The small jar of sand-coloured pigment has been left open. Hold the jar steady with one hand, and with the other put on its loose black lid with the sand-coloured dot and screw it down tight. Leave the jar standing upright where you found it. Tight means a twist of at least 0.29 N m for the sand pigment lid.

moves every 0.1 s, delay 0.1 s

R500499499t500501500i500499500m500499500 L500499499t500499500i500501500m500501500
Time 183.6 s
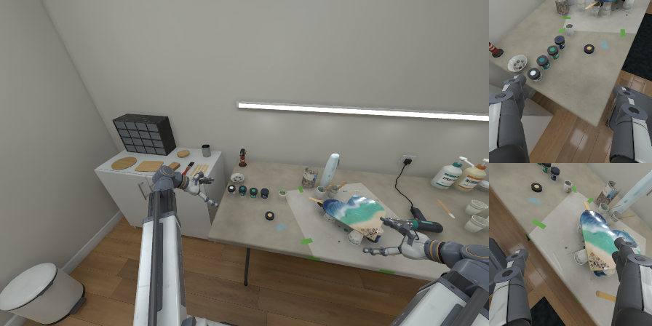C535 R624644337471566569572468561126t500425646i512574647m488574647e620607282 L459643392566568532531514406126t500575645i512426647m488426647e427605350

R495501505t500509500i500491500m500491500 L507500499498497502500t500491500i500509500m500509500
R488505514501500501500t500512500i500488500m500488500 L518502498494492504500t500488500i500512500m500512500
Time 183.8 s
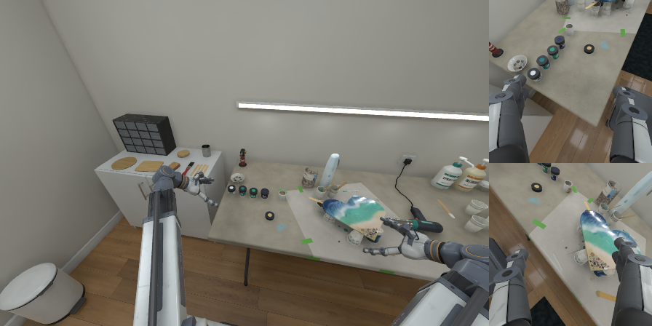C535 R623645338471566569572468561126t500427646i512571647m488571647e619607282 L460643392565569532532513406126t500573646i512428647m488428647e428605350

R478510527503501503500t500511500i500489500m500489500 L533505497488485506500t500489500i500511500m500511500
R469514537504502504500t500508499i500490499m500490499 L546509496484478509500t500491500i500510500m500510500
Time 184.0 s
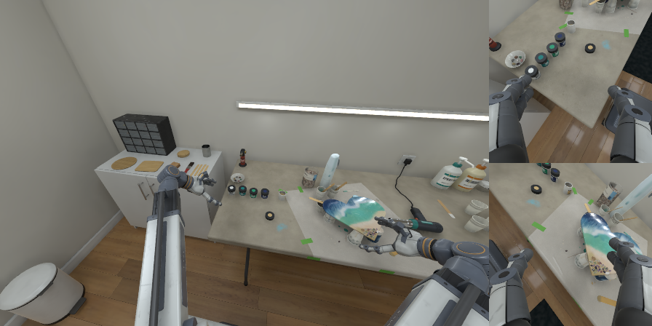C535 R620646341470565570573468561112t500435646i512564647m488564647e618608284 L464644392561572533538509408113t500566646i512436647m488436647e432604349

R465517543504501504500t500507500i500491500m500491500 L554512496483473509500t500493500i500504500m500504500
R464519544504501505500t500506500i500496500m500496500 L555513497483471508500i500504500m500504500
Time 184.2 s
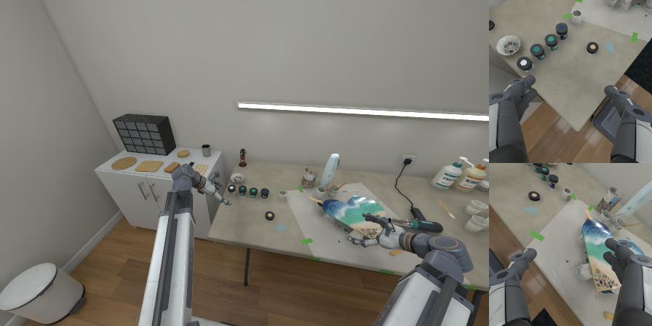C535 R611651352469562572575469559099t500440646i512557647m488557647e611614292 L477647391547582533558500418101t500560646i512442647m488442647e451602347

R464519544504502505500i500500499m500500499 L554515498484469506500t500502500i500502500m500502500
R464520544505502505500t500502501i500494500m500494500 L554518499486468504500t500493502i500510501m500510501
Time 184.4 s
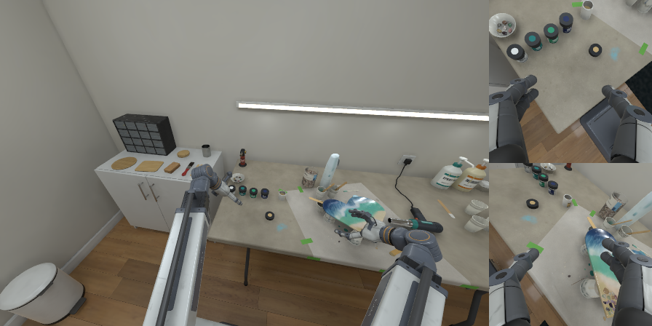C535 R603655362467559574577471557095t500443646i512556647m488556647e605619298 L488651391536588532574494433098t500558646i512443647m488443647e466602347

R465521544505501506500t500499500i500498500m500498500 L553521500487467501500t500500499i500500499m500500499
R466523544505501506500t500501499 L551522502488465499500t500492500i500506500m500506500
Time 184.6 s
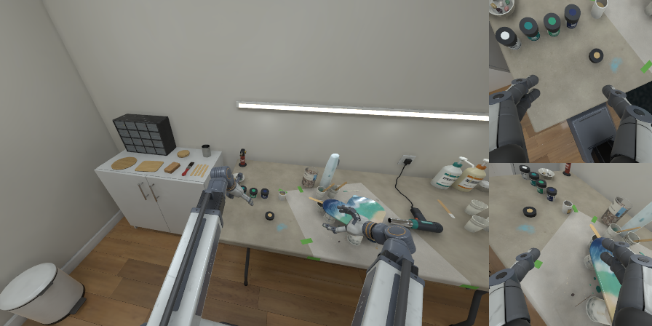C535 R596660371465555576578472556092t500443646i512553647m488553647e601624305 L500655391527591531588490454091t500555647i512447647m488447647e479604348

R467524544505502506500t500509500i500493501m500493501 L549525503488464498500t500502498i500497499m500497499
R467525544506502507500t500503500i500500499m500500499 L547528504488463497500t500502499i500498500m500498500
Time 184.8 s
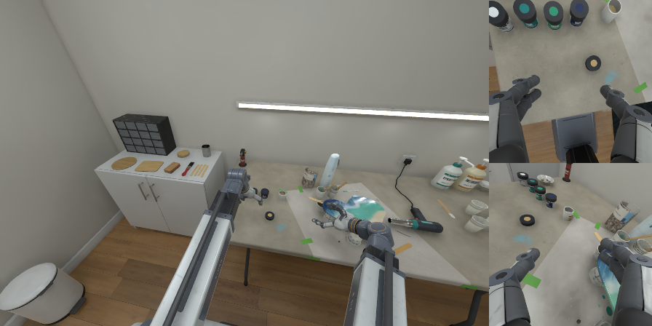C535 R590664378464552578579473554092t500444646i512553647m488553647e599627308 L507659392521593530595487473090t500554646i512447647m488447647e485605349

R468528543507502508500t500505500i500496500m500496500 L544532506489462496500
R470531542507502508500t500497500i500503500m500503500 L541535508489460495500
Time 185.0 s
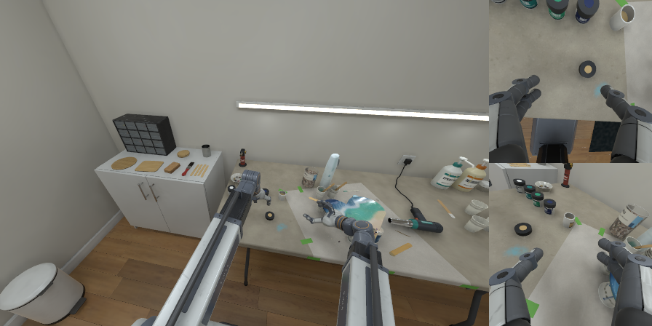C535 R583669388463546580582475552085t500448646i512550647m488550647e594634315 L517666393515595526599484500094t500556645i512445647m488445647e496609352

R475530538506501508500 L535534509489462495500
R480528532506501507500i500503500m500503500 L527530509491467496500
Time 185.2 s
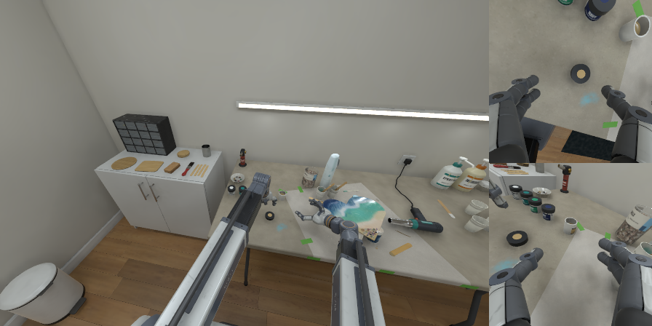C535 R577676397461540583584478550086t500448646i512551647m488551647e590642322 L526674395512597523594482530095t500557645i512444647m488444647e506614357

R486523524505501506500 L519524508493474497500
R490517516504501505500 L512518506494481498500
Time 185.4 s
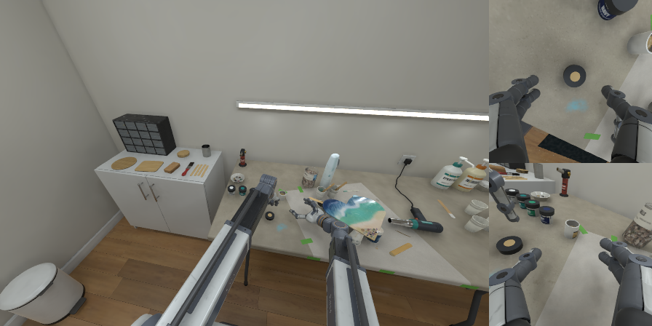C535 R573682403460535585585480549089t500446646i512552647m488552647e588650328 L531680397509598519584482551095t500557645i512444647m488444647e513619362

R494510509 L506510504496488499500
R498504503501500501500 L502504501
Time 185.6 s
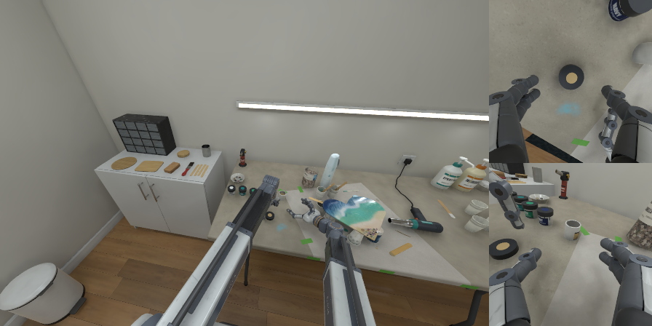C535 R571685406459531586586482548090t500446646i512553647m488553647e587656331 L533684398508598516577484562095t500557645i512444647m488444647e517623365

hold
R500498499
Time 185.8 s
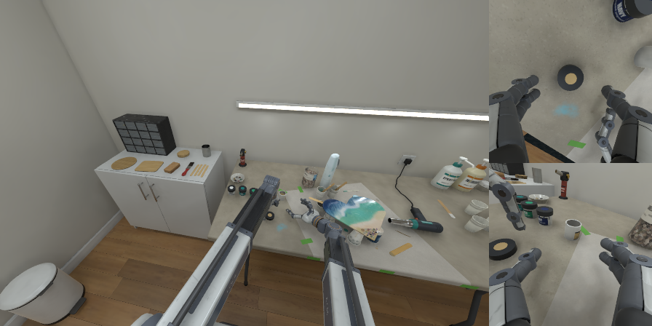C535 R571686406459531586586482548090t500446646i512553647m488553647e587657332 L533685398508599515575484564095t500557645i512444647m488444647e518624366

hold
hold
L500497499
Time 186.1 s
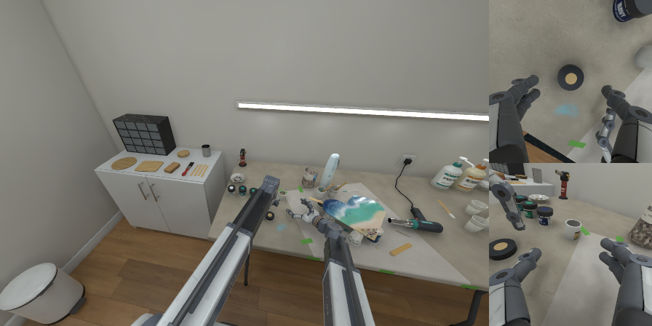C535 R571686406459531586586482548090t500446646i512553647m488553647e587657332 L533685398508599515576484564095t500557645i512444647m488444647e518624366

R499497499 L499496499
R499496499
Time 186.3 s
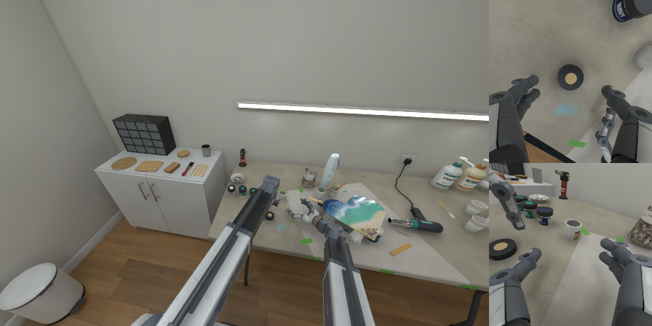C535 R571686406459531586586482548090t500446646i512553647m488553647e587657332 L533684398508598515576484564095t500557645i512444647m488444647e517623366

R499497499
L500499499
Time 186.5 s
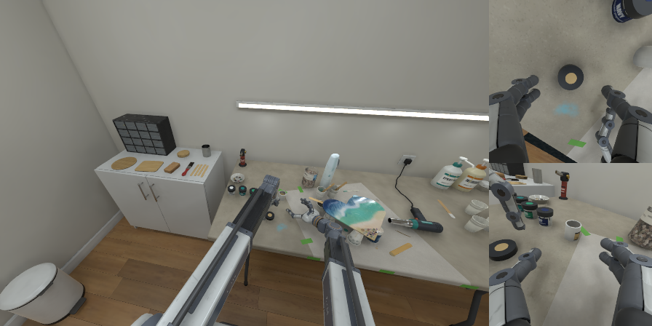C535 R571685406459531586586482548090t500446646i512553647m488553647e587657332 L533684398508598515576484564095t500557645i512444647m488444647e517623366

hold
R499500500 L500501500499500501500t500493500i500504500m500504500
R496503505 L503508504493500504500t500486500i500511500m500511500
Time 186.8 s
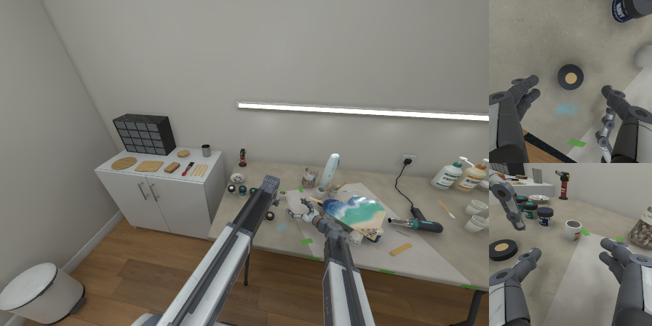C535 R571685406459531586586482548090t500446646i512553647m488553647e587657332 L533684398508599515576484564095t500557645i512444647m488444647e517623366

R493508511501500500500 L505516507487500506500i500512500m500512500
R490512519 L504521507489500505500i500512500m500512500
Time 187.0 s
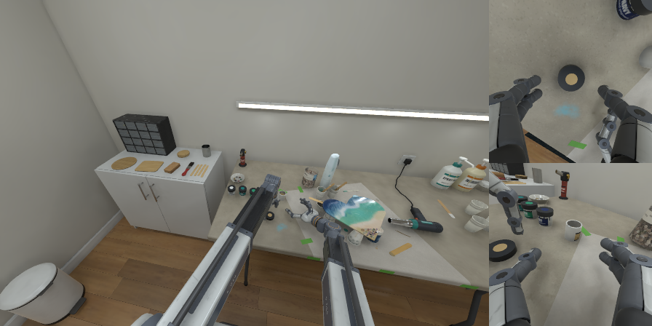C535 R570687408459531586586482548090t500446646i512553647m488553647e587658333 L534687399504600509576491564081t500548645i512450647m488450647e519624370

R487514524502500501500 L502521503494500503500i500512500m500512500
R485512527 L500517500t500498500i500512500m500512500
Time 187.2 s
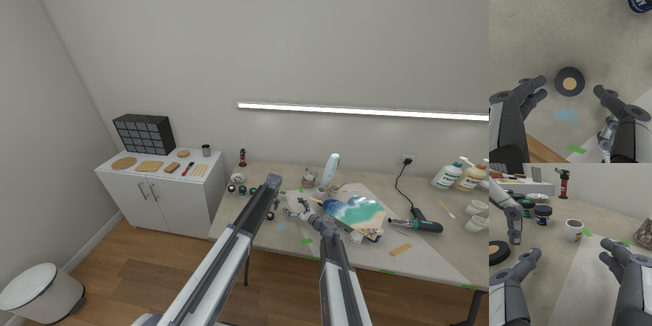C535 R567690412459530586586482548090t500446646i512553647m488553647e585660336 L535692400501600501576498565070t500544645i512457647m488457647e523628376

R485511528 L500512499t500496500i500512500m500512500
R484508529502500500500 L499506499500500500500t500492500i500512500m500512500
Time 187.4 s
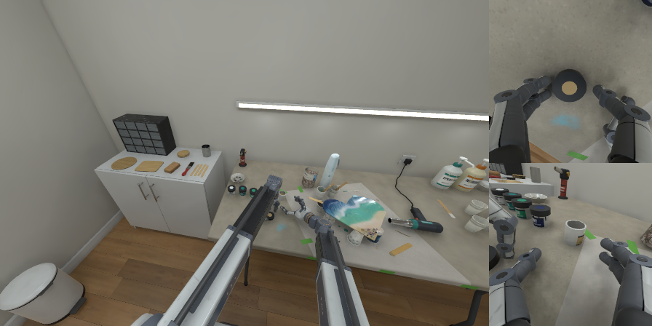C535 R564693419458529586586482548090t500446646i512553647m488553647e583664342 L535695400500600500576500565062t500543645i512464647m488464647e524632378

R485506529 Lt500488500i500505500m500505500
R487504526501500501500 Lt500488500i500505500m500505500
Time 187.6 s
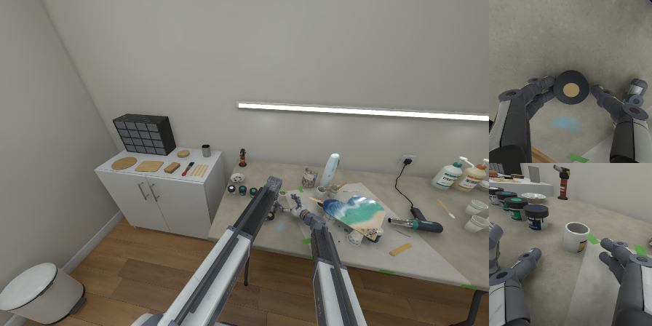C535 R561695425458527587586481547090t500446646i512553647m488553647e581667348 L535696400500600500576500565051t500539645i512470647m488470647e524633378

R490502521501500501500 Lt500499500i500502500m500501500
R492500515 Lt500492498i500510498m500510498
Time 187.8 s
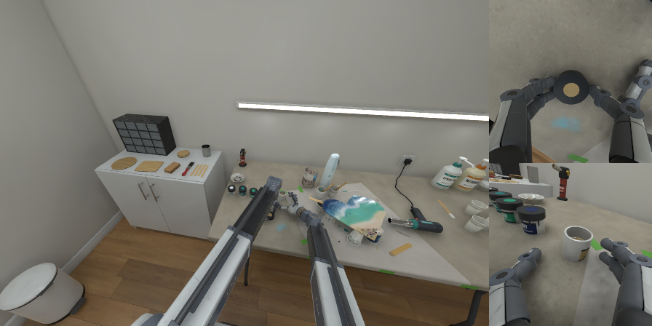C535 R558696431458526587586482547090t500446646i512553647m488553647e578669356 L535696400500600500576500565048t500535646i512470647m488470647e524633378

R495498510 Lt500483495i500518495m500517495
R497498505 Lt500475493i500521494m500521494
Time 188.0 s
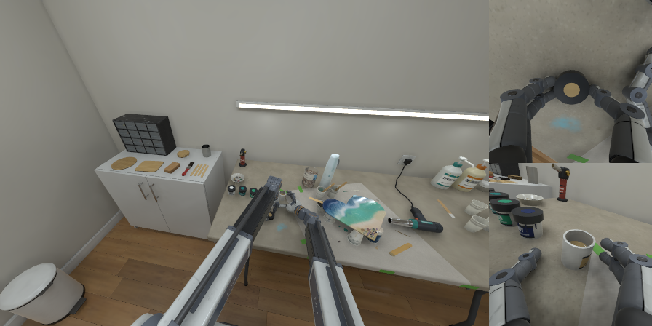C535 R557696433458526587586482547090t500446646i512553647m488553647e578669357 L535696400500600500576500565047t500536645i512471647m488471647e524633378

hold
Lt500475492i500521494m500520494
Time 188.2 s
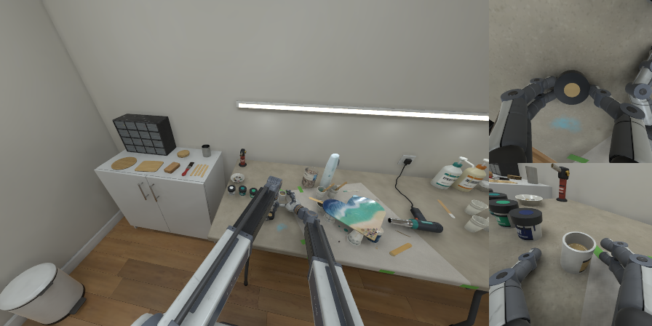C535 R556696434458526587586482547090t500446646i512553647m488553647e577669358 L535696400500600500576500565045t500535645i512472646m488473646e524633378

hold
Lt500475493
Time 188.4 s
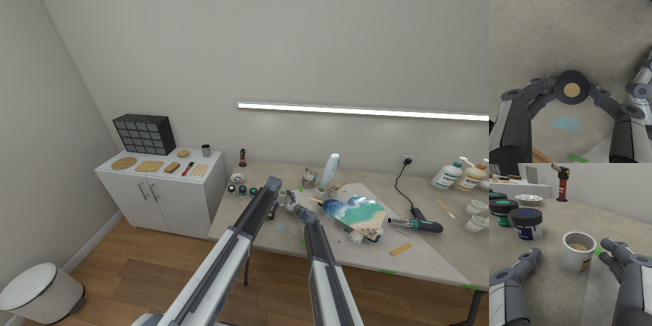C535 R556696434458526587586482547090t500446646i512553647m488553647e577669358 L535696400500600500576500565045t500535645i512472646m488473646e524633378

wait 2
Rt500514500i500508500m500490500
Rt500524500m500482500
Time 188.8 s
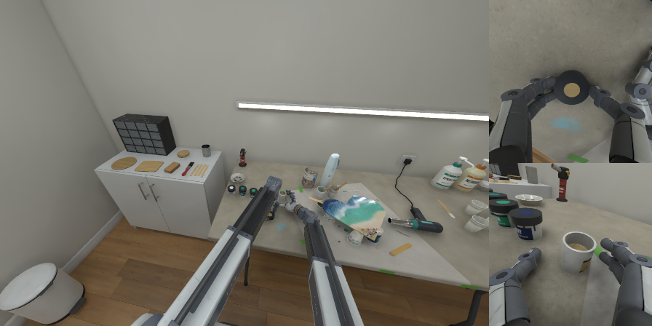C535 R556696434458526587586482547088t500448646i512554647m488552647e577669358 L535696400500600500576500565045t500535645i512472646m488473646e524633378

Ri500516497
Rt500518500i500515497m500483499
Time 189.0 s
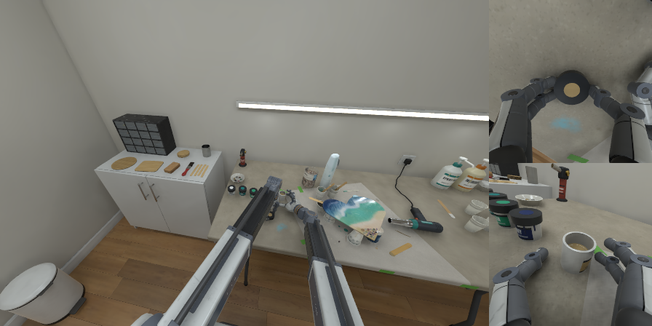C535 R556696434458526587586482547072t500461646i512560647m488542647e577669358 L535696400500600500576500565045t500535645i512472646m488473646e524633378

Rt500516500i500513497m500483498
Rt500515499i500509498m500483497
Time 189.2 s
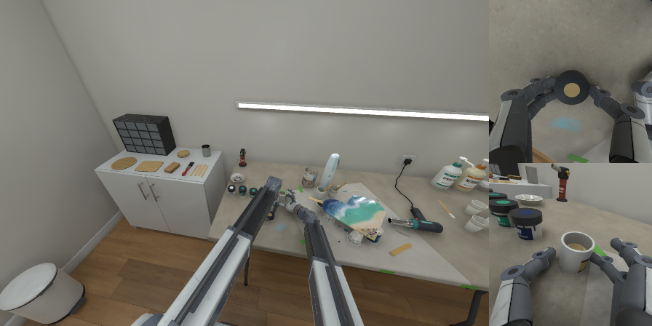C535 R556696434458526587586482547064t500471646i512569645m488533646e577669358 L535696400500600500576500565045t500535645i512472646m488473646e524633378

Rt500516498i500508498m500484496
Rt500518496i500507498m500483496
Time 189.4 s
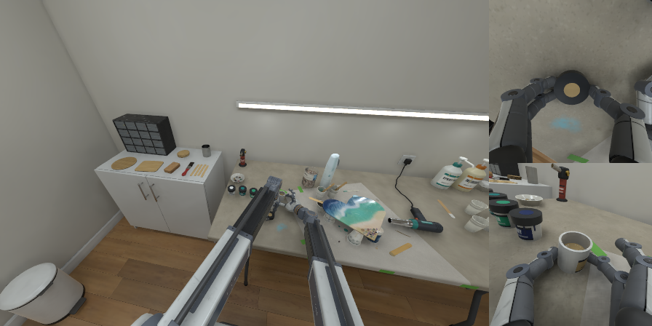C535 R556696434458526587586482547061t500475647i512574644m488531646e577669358 L535696400500600500576500565045t500535645i512472646m488473646e524633378

Ri500507498
Rt500516496i500506498
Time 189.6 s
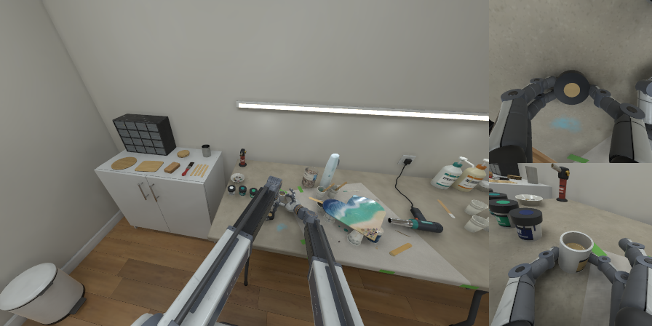C535 R556696434458526587586482547062t500477648i512579643m488532646e577669358 L535696400500600500576500565045t500535645i512472646m488473646e524633378

Rt500514496i500506498m500480495
Ri500506498
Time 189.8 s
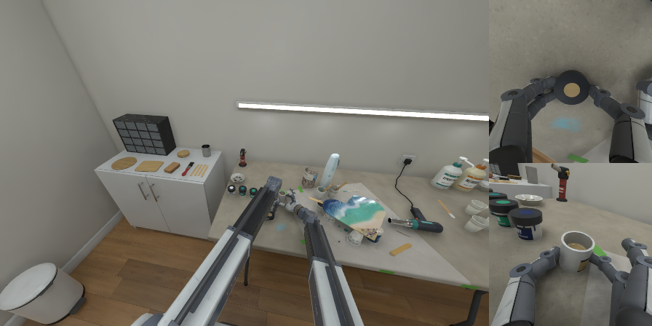C535 R556696434458526587586482547063t500478648i512583641m488533647e577669358 L535696400500600500576500565045t500535645i512472646m488473646e524633378

R499498498i500506497 L500497499
R496498492 L501488499501500498500
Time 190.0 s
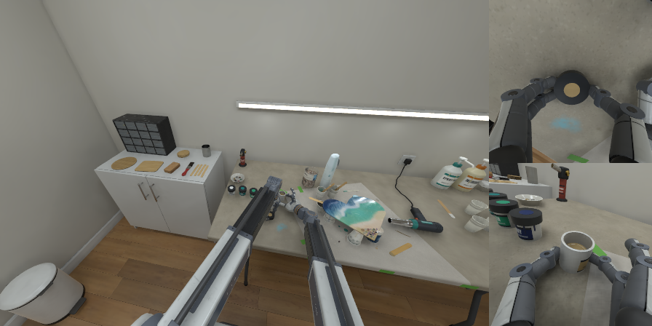C535 R556696434458526587586482547065t500478648i512587640m488533647e577669358 L535696400500600500576500565045t500535645i512472646m488473646e524633378

R491498484 L501476499502501497500
R485498474 L502461499503501495500
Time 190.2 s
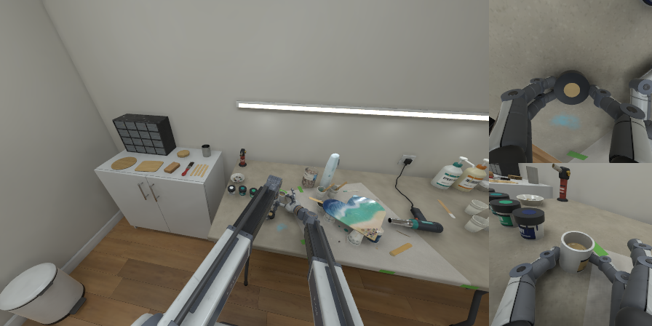C535 R555696432458526587586482547066t500478648i512589639m488533647e577669357 L535693400502600501576498565045t500535645i512472646m488473646e523632377

R482498468 L506453500505501492500
R480498465 L511459501506501490500
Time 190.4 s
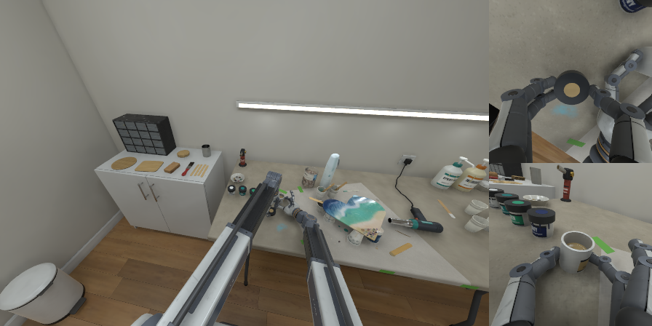C535 R552696426458526587586482547066t500478648i512589638m488533647e574669352 L536685400506600503577494564045t500535645i512472646m488473646e522625376

R480499464 L514472501506501490500
R480499464 L513486501505501491500
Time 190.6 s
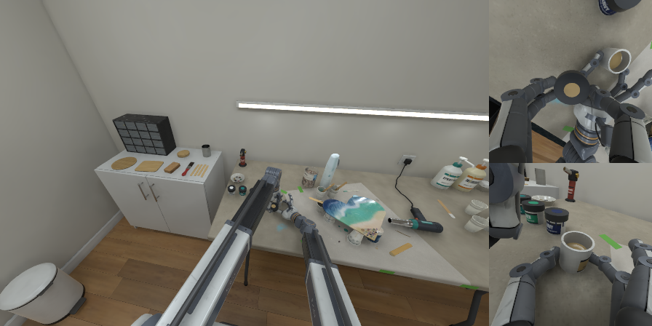C535 R547696417458526587586482547066t500478648i512589638m488533647e568668341 L540676401515599509576483562045t500535645i512472646m488473646e520617373

R481500465 L511495501504501493500
R484499472 L506499500
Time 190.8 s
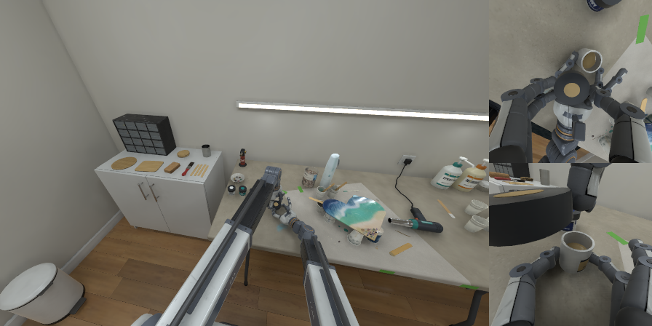C535 R543696410458526587586481547066t500478648i512589638m488533647e565668334 L542675402520597512576477561045t500535645i512472646m488473646e519616372

R488499480 L502499499501500499500
R494499489
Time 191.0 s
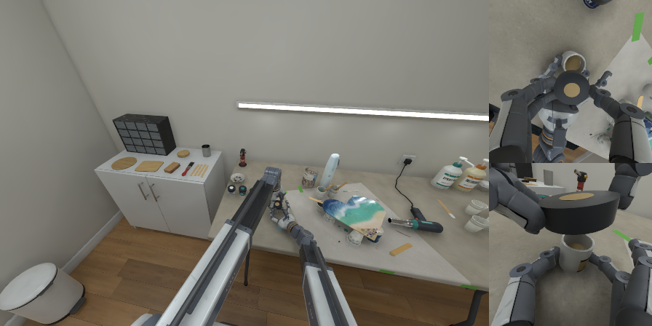C535 R540696405458526587586482547066t500478648i512589638m488533647e563667330 L543675402521597512575476561045t500535645i512472646m488473646e519617372

R498499496
hold
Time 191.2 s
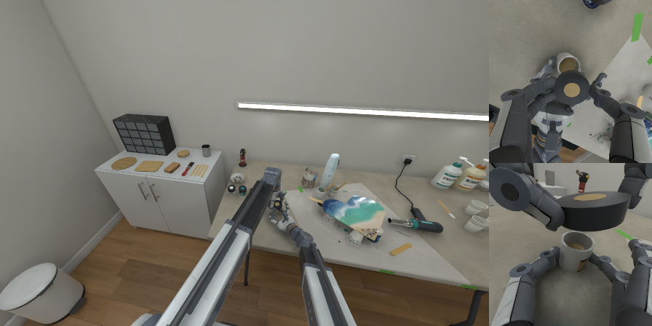C535 R540696404458526587586482547066t500478648i512589638m488533647e562667329 L543675402521597512575476561045t500535645i512472646m488473646e519617371

hold
hold
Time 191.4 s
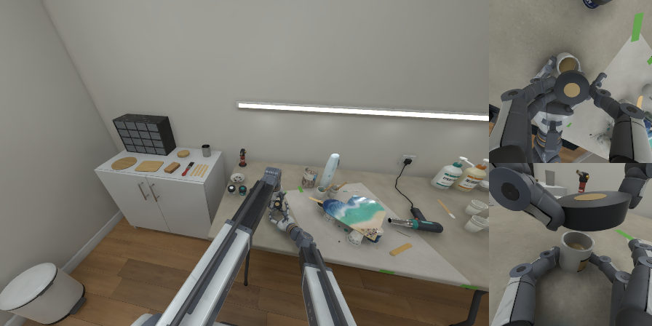C535 R540696404458526587586482547066t500478648i512589638m488533647e562667329 L543675402521597512575476561045t500535645i512472646m488473646e519617371

hold
L500500499
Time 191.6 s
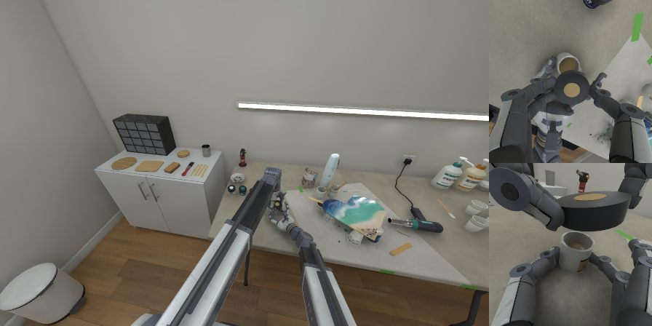C535 R540696404458526587586482547066t500477648i512589638m488533647e562667329 L543675402521597512575476561045t500535645i512472646m488473646e519617371

hold
hold
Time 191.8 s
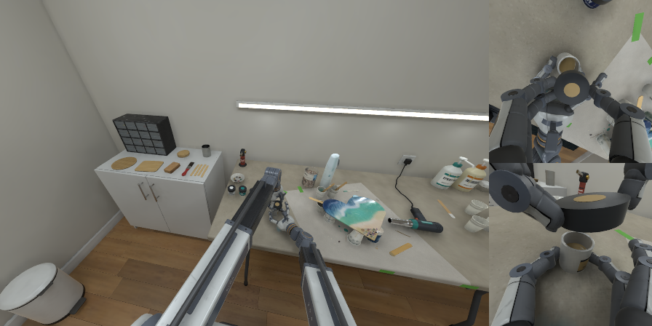C535 R540696404458526587586482547066t500477648i512589638m488533647e562667329 L543675401521597512575476561045t500535645i512472646m488473646e519617371

hold
L498502502499500501500
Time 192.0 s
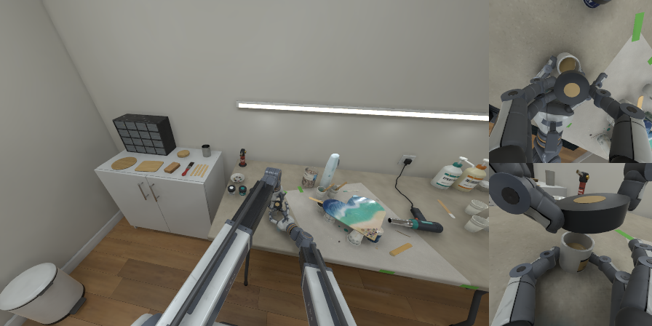C535 R540696404458526587586482547066t500477648i512589638m488533647e562667329 L543675401521597512575476561045t500535645i512472646m488473646e519617371

L496506504499500502500
L494511507498500504500
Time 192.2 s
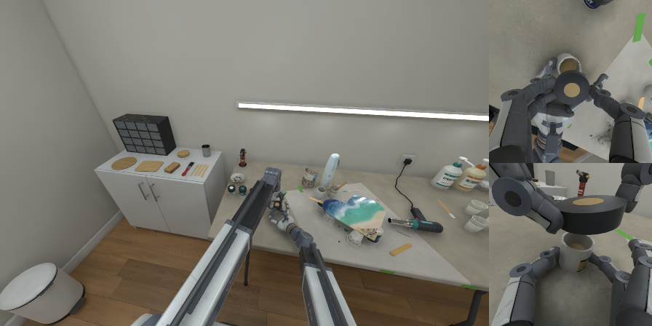C535 R540696404458526587586482547066t500477648i512589638m488533647e562667329 L543676402520597512576477561045t500535645i512472646m488473646e520617372

L493515508497500505500
L494514507496500506500
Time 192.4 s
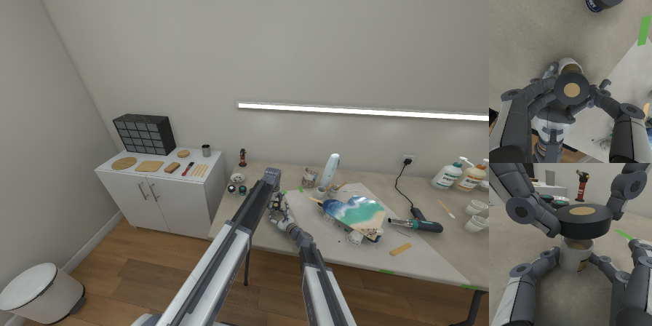C535 R540696404458526587586482547066t500477648i512589638m488533647e562667329 L541680404516598509577482562045t500535645i512472646m488473646e520620376

L497510503497500506500
L500507501
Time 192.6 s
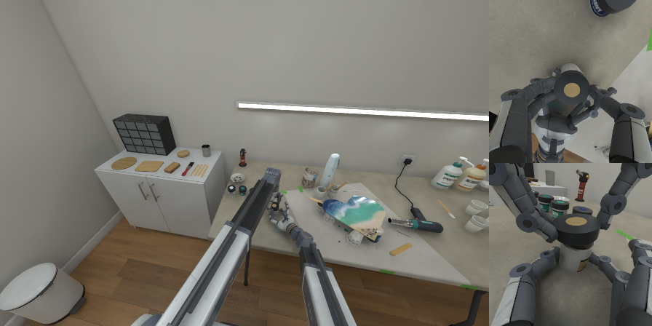C535 R540696404458526587586482547066t500478648i512589638m488533647e562667329 L540682405513599507577486562045t500535645i512472646m488473646e521621378

L501505500
L502502501
